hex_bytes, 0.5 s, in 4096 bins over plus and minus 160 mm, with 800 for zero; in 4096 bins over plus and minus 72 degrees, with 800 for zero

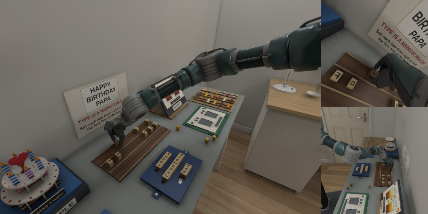R -177 455 498, 0 100 0, -83 0 56, 9, tips 15 30 124, 15 63 126, 6 43 74, -10 40 66, -21 39 59. Base. Camera 1284, 0 49 87, 100 -1 0

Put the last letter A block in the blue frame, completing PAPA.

7FE7F56C48008017F9FFF80B8657E780A7A67E78018027CA8017FF7CA80A8087CE800800800
